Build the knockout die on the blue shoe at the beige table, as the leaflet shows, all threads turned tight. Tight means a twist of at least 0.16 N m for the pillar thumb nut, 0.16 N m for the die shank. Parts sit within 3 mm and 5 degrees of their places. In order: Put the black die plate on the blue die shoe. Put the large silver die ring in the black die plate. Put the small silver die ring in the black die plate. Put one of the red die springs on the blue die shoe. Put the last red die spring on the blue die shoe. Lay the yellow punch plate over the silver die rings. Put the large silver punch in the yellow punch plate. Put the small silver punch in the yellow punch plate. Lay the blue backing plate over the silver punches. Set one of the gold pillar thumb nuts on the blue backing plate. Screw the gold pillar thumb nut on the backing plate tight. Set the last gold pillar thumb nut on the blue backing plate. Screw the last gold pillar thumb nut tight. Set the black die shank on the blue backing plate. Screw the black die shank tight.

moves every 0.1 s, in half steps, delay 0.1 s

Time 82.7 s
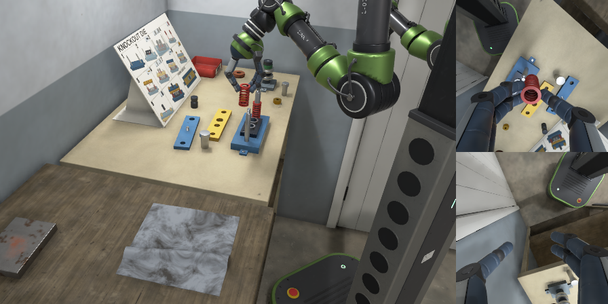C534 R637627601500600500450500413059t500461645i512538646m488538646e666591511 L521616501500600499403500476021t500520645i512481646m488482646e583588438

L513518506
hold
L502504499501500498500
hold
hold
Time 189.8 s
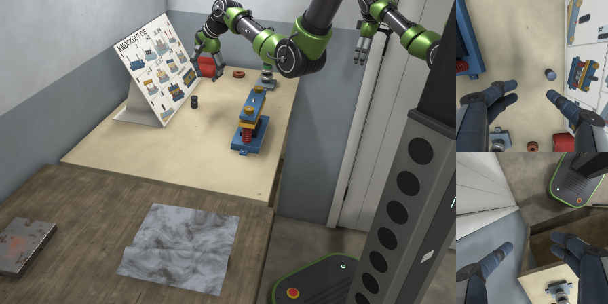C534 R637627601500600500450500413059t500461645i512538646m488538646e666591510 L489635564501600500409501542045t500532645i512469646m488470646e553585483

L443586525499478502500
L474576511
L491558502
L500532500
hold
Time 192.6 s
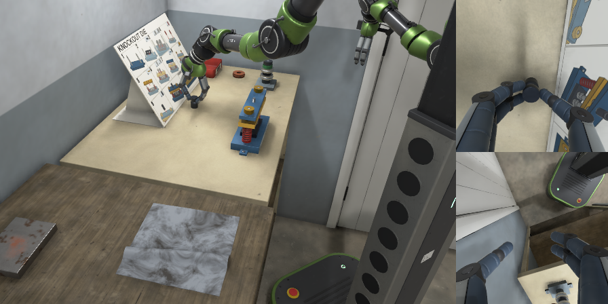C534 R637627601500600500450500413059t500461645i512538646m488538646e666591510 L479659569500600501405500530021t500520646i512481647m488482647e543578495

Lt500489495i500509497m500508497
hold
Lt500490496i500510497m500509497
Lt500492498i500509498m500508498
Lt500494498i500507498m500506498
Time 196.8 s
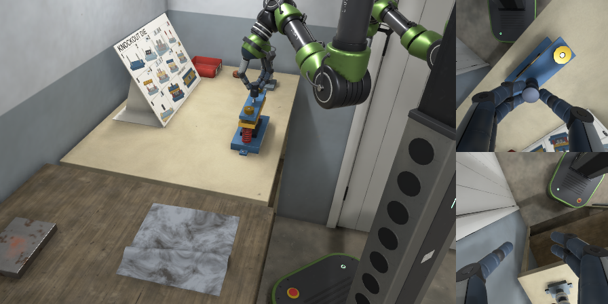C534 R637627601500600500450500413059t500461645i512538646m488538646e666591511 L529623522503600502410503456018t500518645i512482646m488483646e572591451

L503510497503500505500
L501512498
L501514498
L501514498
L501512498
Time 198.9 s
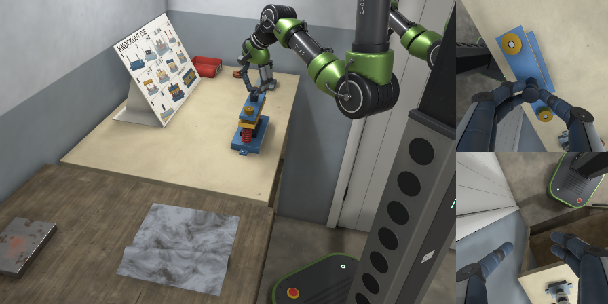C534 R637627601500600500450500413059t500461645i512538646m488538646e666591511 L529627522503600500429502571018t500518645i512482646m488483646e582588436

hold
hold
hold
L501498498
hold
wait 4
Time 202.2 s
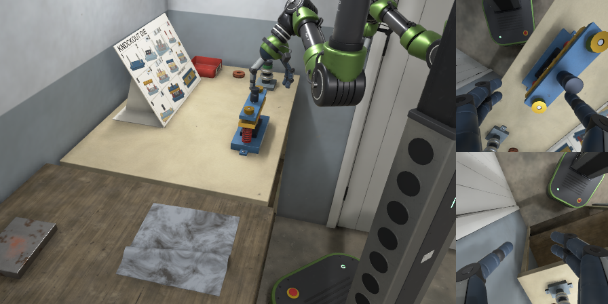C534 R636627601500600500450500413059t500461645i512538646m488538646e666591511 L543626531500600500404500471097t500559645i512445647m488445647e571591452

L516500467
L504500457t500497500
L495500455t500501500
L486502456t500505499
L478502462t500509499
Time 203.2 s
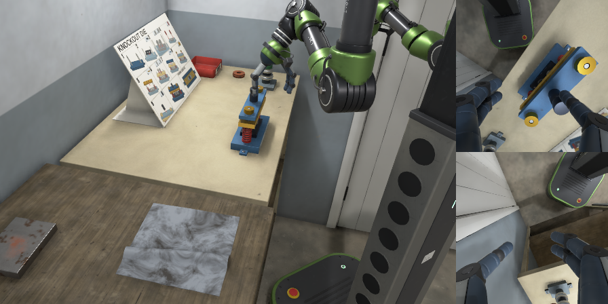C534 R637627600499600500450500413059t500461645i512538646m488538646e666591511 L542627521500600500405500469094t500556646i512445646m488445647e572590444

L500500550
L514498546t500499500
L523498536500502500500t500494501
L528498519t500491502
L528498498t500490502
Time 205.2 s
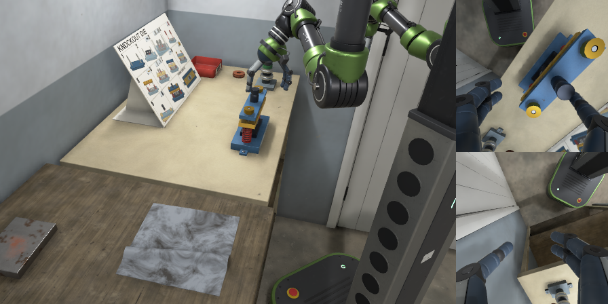C534 R636627601500600500450500413059t500461645i512538646m488538646e666591511 L541627529500600500405500469105t500567644i512445646m488445647e571591450

L531498501t500488502
L527500481t500487502
L518500466t500489502
L507500454
L497502447
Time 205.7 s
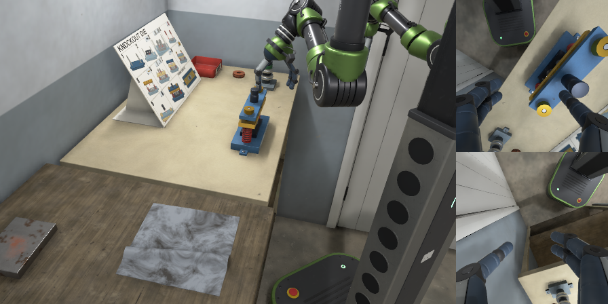C534 R637627601499600500450500413059t500461645i512538646m488538646e666591510 L546627529500600500404500471088t500550646i512445646m488445647e571591450

L485502452t500504500
L476502462t500508499
L471502479t500510499
L470502497t500513498
L475500515t500514498
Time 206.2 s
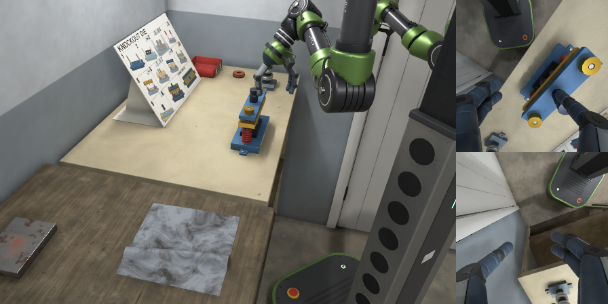C534 R637627601499600500450500413059t500461645i512538646m488538646e666591511 L544627521500600500405500470085t500547647i512445646m488445647e572590443

L480500532t500514498
L491498545t500511498
L500498550
L513498548t500498500
L522498538t500494501
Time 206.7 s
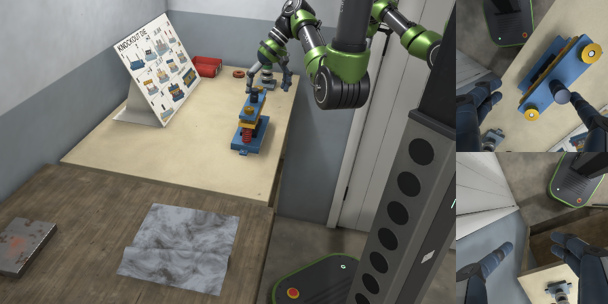C534 R636627601500600500450500413059t500461645i512538646m488538646e666591511 L541627527500600500405500469105t500568643i512445646m488445647e571590449

L530498519t500491502
L530500498t500490502
L525500480t500489502
L516500467t500489502
L510500467t500492502
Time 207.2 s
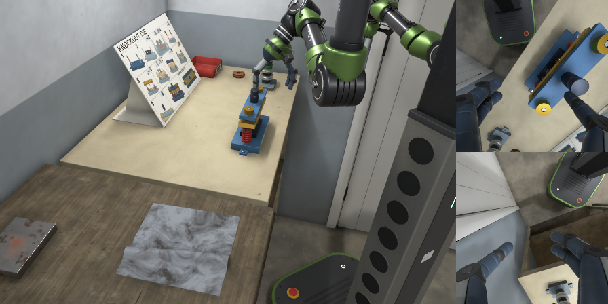C534 R637627601500600500450500413059t500461645i512538646m488538646e666591511 L545627531500600501404500471096t500558645i512445646m488445647e571591451

hold
hold
Lt500505500
Lt500507499
Lt500509499
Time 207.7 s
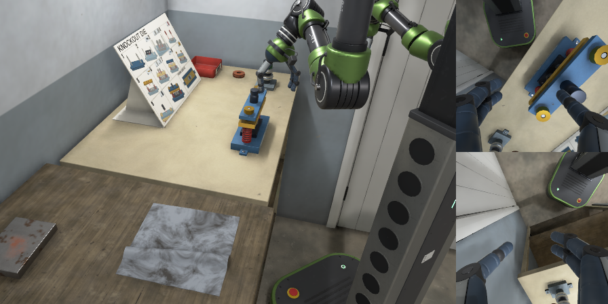C534 R637627601499600500450500413059t500461645i512538646m488538646e666591510 L546627527500600500404500471086t500548647i512445646m488445647e571590448

Lt500511499
Lt500511498
Lt500512498
L495502490t500513498
L494502486t500513498
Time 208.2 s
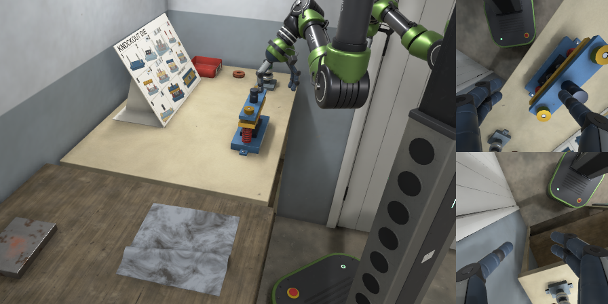C534 R637627601499600500450500413059t500461645i512538646m488538646e666591511 L547627527500600500405500470089t500551646i512445646m488445647e571590448

L491502481t500514497
L490502478t500515497
L488502476t500516497
L488502478t500518497
L485502481t500520496
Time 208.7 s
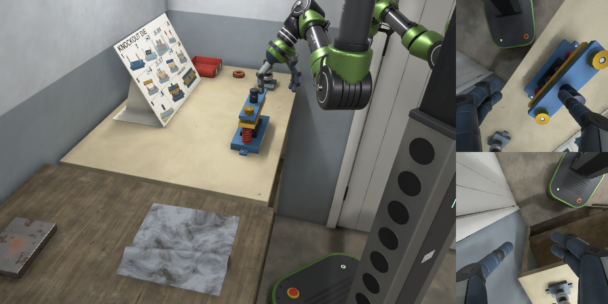C534 R637627601499600500450499413059t500461645i512538646m488538646e666591511 L547627525500600500404500470088t500550646i512445646m488445647e571590446

L480502482t500521496
L479502487t500521496
L479500492t500517496
L483500495t500509497
L487500496t500496501
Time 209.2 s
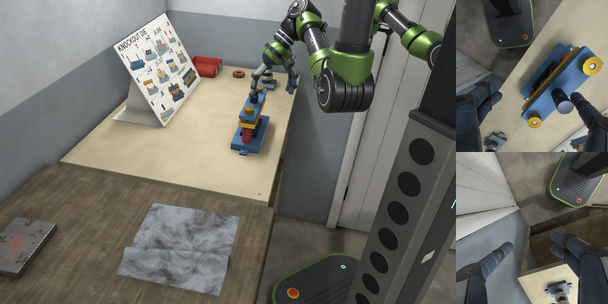C534 R636627601500600500450500413059t500461645i512538646m488538646e666591511 L544628521500600500405500469109t500571642i512445646m488445647e572590444

L490498499t500487503
L489498501t500486503
L490498505t500490502
L491500510t500493501
L496500513t500494501
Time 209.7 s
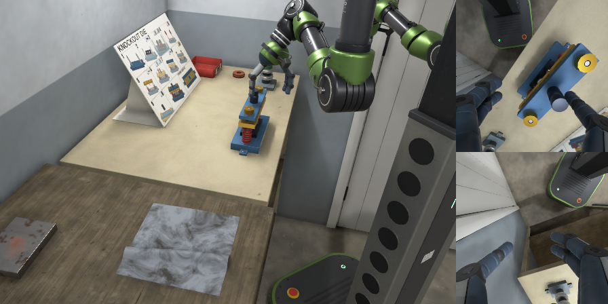C534 R637627601499600500450500413059t500461645i512538646m488538646e666591511 L541628522500600500405500470098t500561645i512445646m488445647e572590444

L497500516t500494501
L499498518
L502498521t500493502
L504498522t500492502
L506500521t500490502
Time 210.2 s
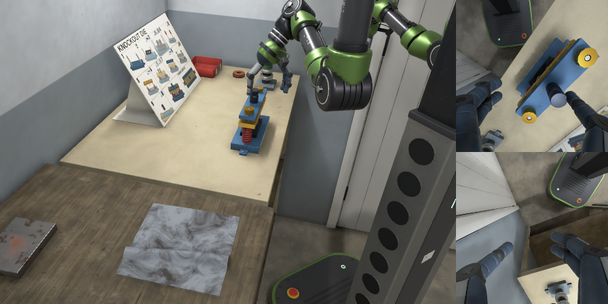C534 R636627601500600500450500413059t500461645i512538646m488538646e666591511 L540628524500600500405500469100t500562645i512445646m488445647e572590447

L509500519t500488502
L511500518t500486502
L511500518t500485502
L514500517t500484502
L517500513t500483502
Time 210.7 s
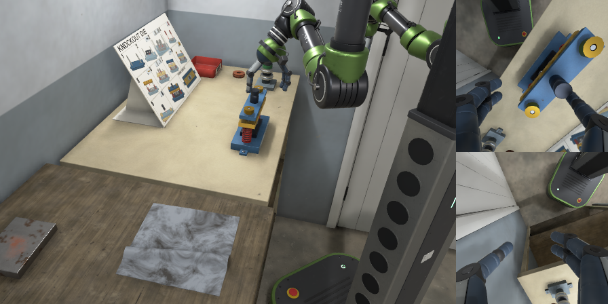C534 R636627601500600500450500413059t500461645i512538646m488538646e666591511 L540628528500600500405500470100t500562645i512445646m488445647e571591450

L519500512
L521500508t500485501
L519500506t500487501
L516500501t500494500
L513498498t500504500
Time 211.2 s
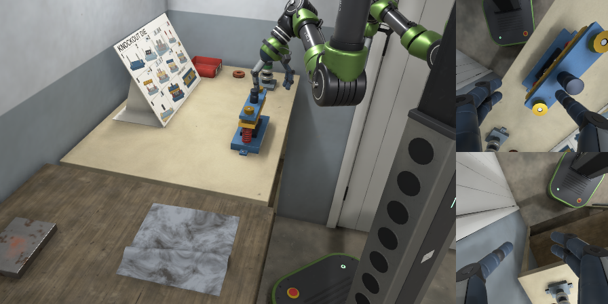C534 R637627601499600500450500413059t500461645i512538646m488538646e666591510 L543628531500600500404500471083t500545647i512445646m488445647e571591452

L512500495t500510499
L512500493t500511499
L510500488
L509500484t500506499
L506498481t500506499
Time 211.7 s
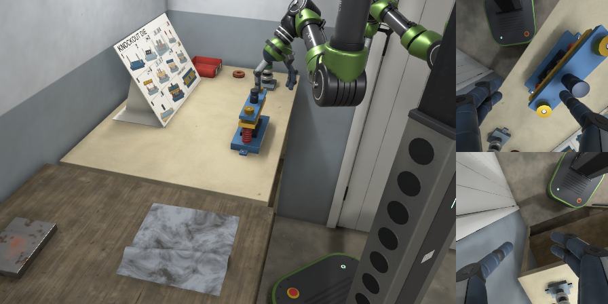C534 R637627601500600500450500413059t500461645i512538646m488538646e666591511 L545628530500600500404500471091t500553646i512445646m488445647e571591451

L505500476
L504500472t500506499
L502498494500500500500
L501500496498496499500t500507499
Lt500507499
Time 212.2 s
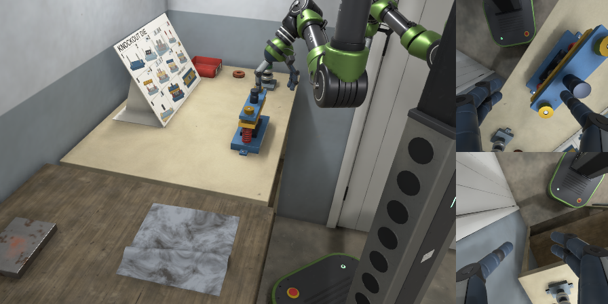C534 R637627602499600500450499413059t500461645i512538646m488538646e666591510 L546628530500600501404501473092t500554646i512445646m488445647e571590449

Lt500507499
hold
Lt500507499
L500500494
L510500503
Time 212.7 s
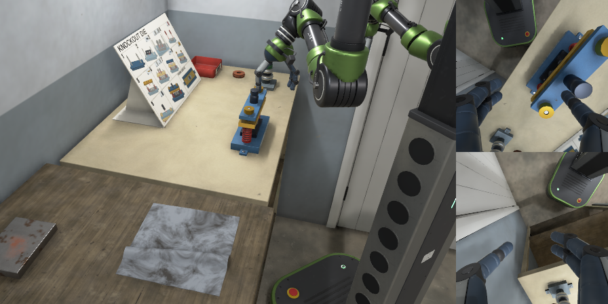C534 R637627601499600500450500413059t500461645i512538646m488538646e666591511 L546628530501600501404501472094t500556646i512445646m488445647e571591450

L515502513499500502500
L498502522
L465500525t500500499
L436500511t500496500
L421500485500498500500t500495501
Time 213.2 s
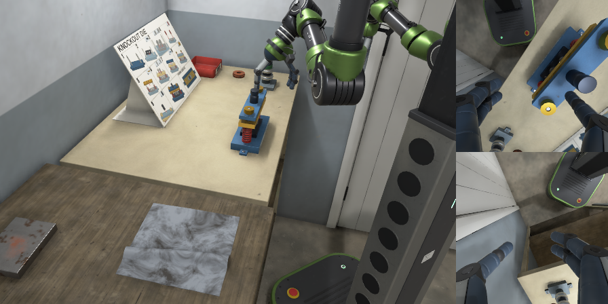C534 R637627601500600500450500413059t500461645i512538646m488538646e666591511 L545628533500600500404500472099t500561645i512445646m488445647e570591454

L420500447500474500500
L425500415500446500500
L446500420500442500500
L470500445
L488500476499480502500
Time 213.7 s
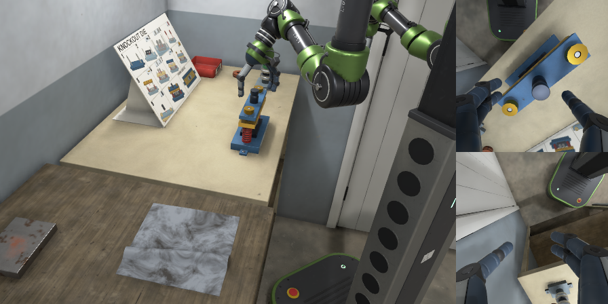C534 R637627601499600500450500413059t500461645i512538646m488538646e666591511 L531628523501600501413501451095t500557646i512445646m488445647e572591452

hold
hold
hold
L499498496t500498500i500503500m500502500
L495496494t500490500i500511500m500511500
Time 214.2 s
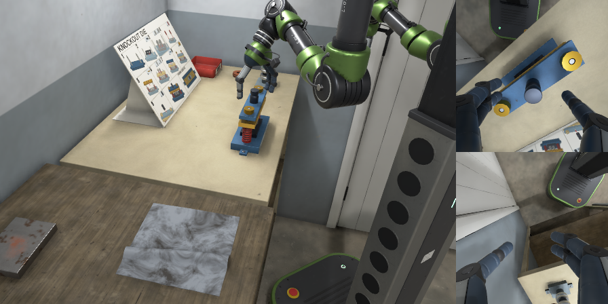C534 R637627601500600500450500413059t500461645i512538646m488538646e666591511 L530629522500600500416500446095t500557646i512445646m488445647e572591451

Lt500489500i500512500m500512500
Lt500489500i500512500m500512500
Lt500489500i500512500m500512500
Lt500488500i500512500m500512500
Lt500488500i500512500m500512500
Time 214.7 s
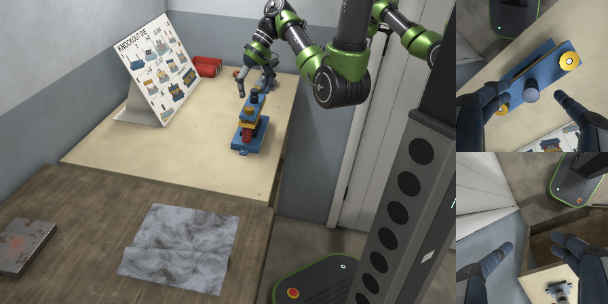C534 R637627601500600500450500413059t500461645i512538646m488538646e666591511 L529628521500600500416500446064t500542646i512461647m488460647e572591451

Lt500488500i500512500m500512500
Lt500488500i500512500m500512500
Lt500487500i500512500m500512500
Lt500487500i500512500m500512500
Li500508500
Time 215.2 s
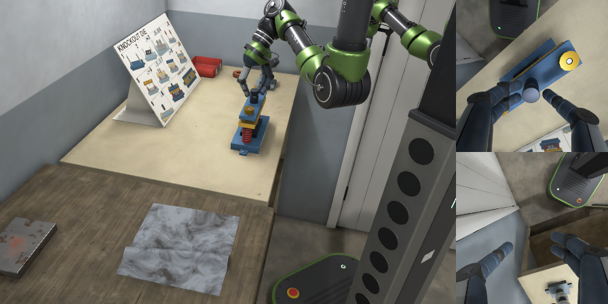C534 R637627601500600500450500413059t500461645i512538646m488538646e666591511 L529628521500600500416500446028t500523646i512478647m488478647e572591451

Lt500493497i500505498m500506498
Lt500485494i500511496m500511496
Lt500477489i500518493m500517493
L501498498500504500500t500477489i500518493m500517493
L501498498500524500500t500477489i500519493m500518493
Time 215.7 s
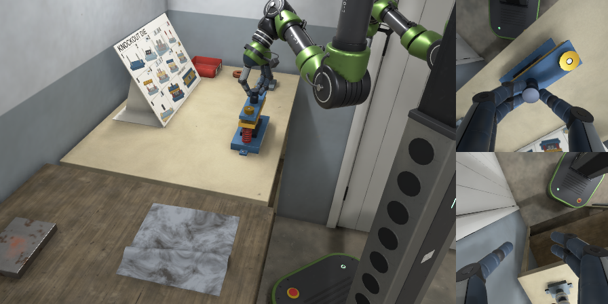C534 R637627601500600500450500413059t500461645i512538646m488538646e666591511 L529628521500600500416500446017t500517645i512483646m488483646e572591451

L502498501499546502500
L502498501499564502500
L502498501499572502500
L500498500500574500500
L502498501500574500500
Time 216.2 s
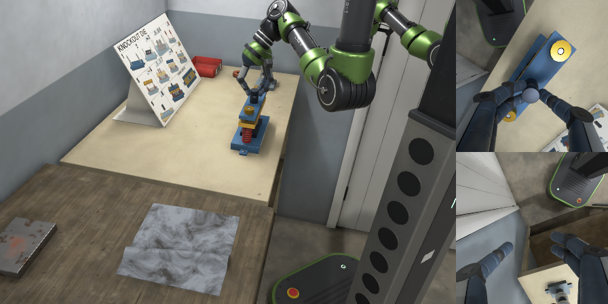C534 R637627601500600500450500413059t500461645i512538646m488538646e666591511 L529628521500600500403500476016t500517645i512483646m488484646e574590447

L502498499500498500500
hold
hold
hold
hold
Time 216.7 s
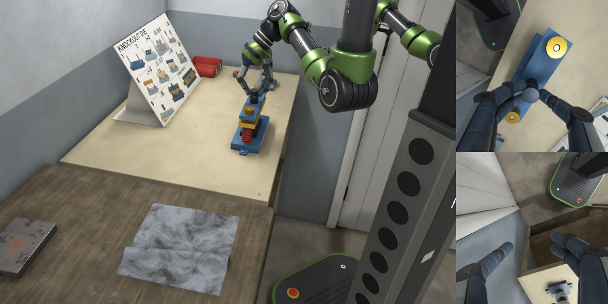C534 R637627601500600500450500413059t500461645i512538646m488538646e666591511 L529628522500600499402500481016t500517645i512484646m488484646e574590445

L501500498500502500500
L501500498500506500500
L501500498500510500500
L502498499500510500500
L502498499500512500500
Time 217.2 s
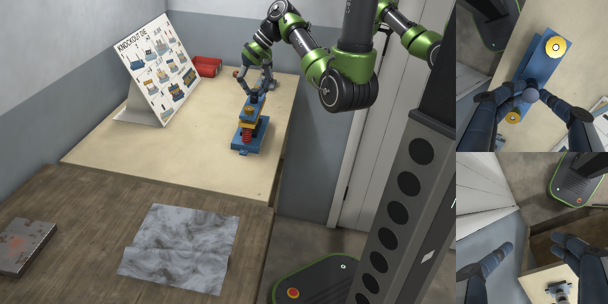C534 R637627601500600500450500413059t500461645i512538646m488538646e666591511 L529628522501600499401500484016t500517645i512483646m488484646e574590445

L501500498500512500500
L501500498501512502500
L501500498501512502500
L502500499499514502500
L501500498500514500500
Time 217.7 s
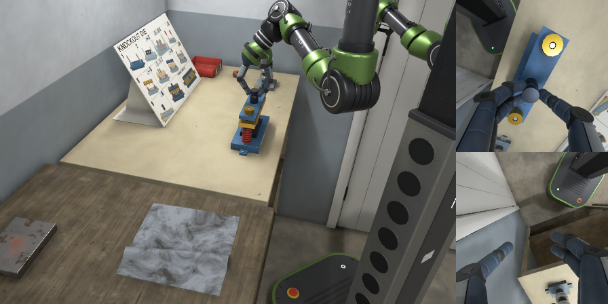C534 R637627601500600500450500413059t500461645i512538646m488538646e666591511 L529628522500600500400500492016t500517645i512483646m488484646e575590444

L501500498500512500500
L501500498500510500500
Lt500478490i500520491
L503500497500506500500
L503500497500506500500
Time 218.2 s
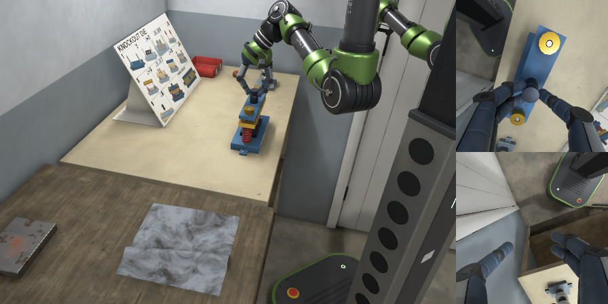C534 R637627601500600500450500413059t500461645i512538646m488538646e666591511 L529628522500600499400500498016t500517645i512483646m488485646e575590443

L503500497500506500500
L501498496500506500500
L501498496500506500500
L501498496500506500500
L501500496500506500500
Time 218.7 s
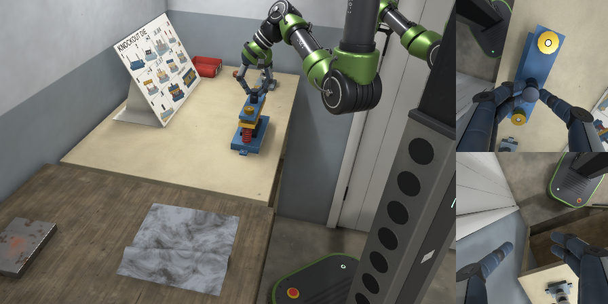C534 R637627601500600500450500413059t500461645i512538646m488538646e666591511 L529628522500600499400500500016t500517645i512482646m488485646e575590442

L501500496500506500500
L501498496500508500500
L501498496500510500500
L501498496499510502500
hold
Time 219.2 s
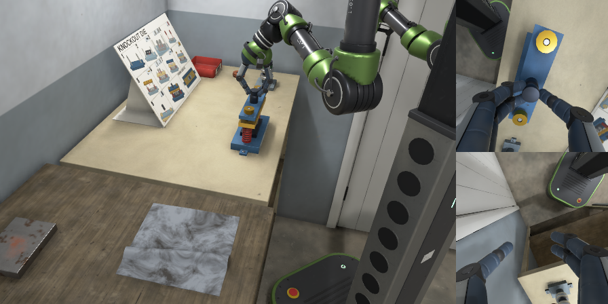C534 R637627601500600500450500413059t500461645i512538646m488538646e666591511 L529628522501600499400501504016t500517645i512482646m488485646e575590442

L502500494499506502500
hold
hold
hold
L501498498500500500500i500521491m500514494
hold
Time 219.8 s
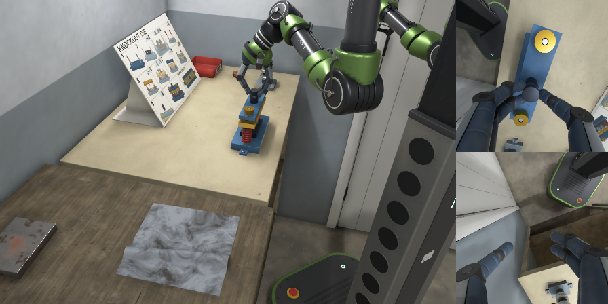C534 R637627601500600500450500413059t500461645i512538646m488538646e666591511 L529628522500600499400500507016t500517645i512482646m488486646e576589441

hold
hold
L501498498500500500500
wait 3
L501500496t500485494i500516494m500510496
L502500494t500495499i500505499m500503499
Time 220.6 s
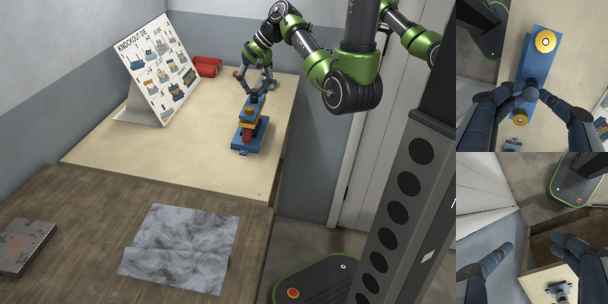C534 R637627601500600500450500413059t500461645i512538646m488538646e666591511 L529628522500600499400500505017t500518645i512482646m488485646e575590442

Lt500501500i500499500m500499500
L502496494t500502500i500498500m500498500
L502484494500504500500t500503500i500497500m500497500
L506468493t500504500i500496500m500495500
L531446488502498501500t500514500i500488500m500484500
L559430482502490501500t500521500i500480500m500476500
L591422473504484501500t500520500i500481500m500478500
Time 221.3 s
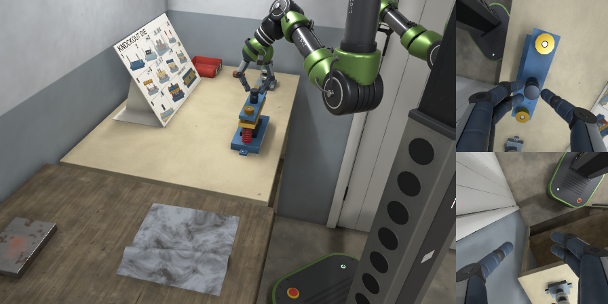C534 R637627601500600500450500413059t500461645i512538646m488538646e666591511 L530625521500600499400500507030t500524645i512476647m488478646e575589441

L610422468506482502500m500487500
L610432466513488504500
L597446468519496506500m500498500
L566462475513498504500
L537472486504496499500
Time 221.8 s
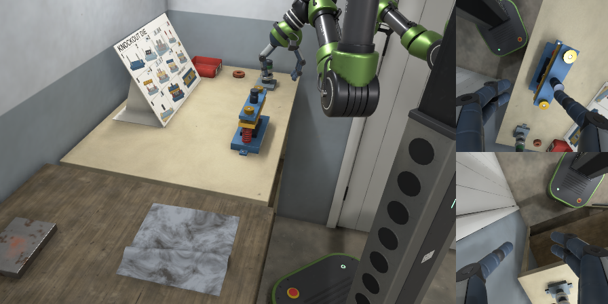C534 R637627601500600500450500413059t500461645i512538646m488538646e666591511 L549611516497600505400497498069t500544645i512458647m488458647e571588433

hold
L506490500497496497500
hold
hold
hold
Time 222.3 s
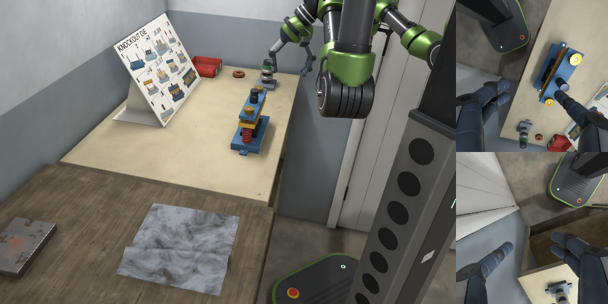C534 R637627601500600500450500413059t500461645i512538646m488538646e666591511 L553607515497600507400497496069t500544645i512458647m488457647e569588433

hold
hold
hold
L501500498
hold
L501500496
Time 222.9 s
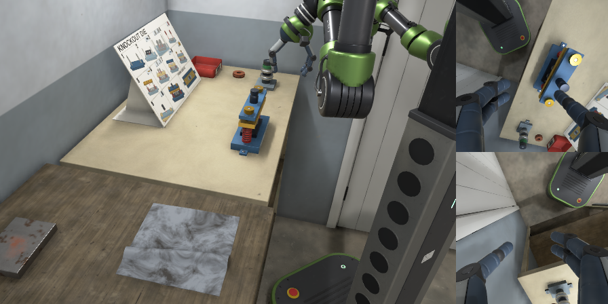C534 R637627601500600500450500413059t500461645i512538646m488538646e666591511 L553607515497600507400497496069t500544645i512458647m488457647e569588433

L501500496
hold
hold
hold
hold
hold
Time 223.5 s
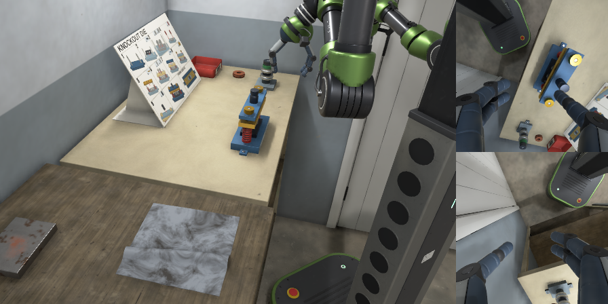C534 R637627601500600500450500413059t500461645i512538646m488538646e666591511 L553607515497600507400497496069t500544645i512458647m488457647e569588433

hold
hold
hold
hold
hold
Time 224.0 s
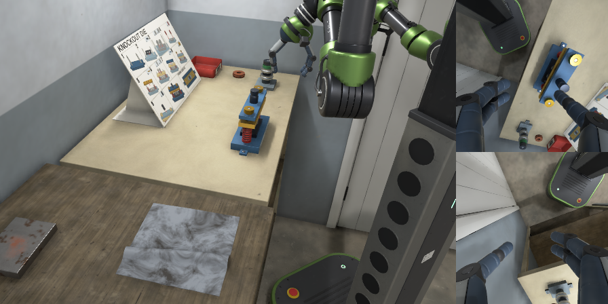C534 R637627601500600500450500413059t500461645i512538646m488538646e666591511 L553607515497600507400497496069t500544645i512458647m488457647e569588433

done
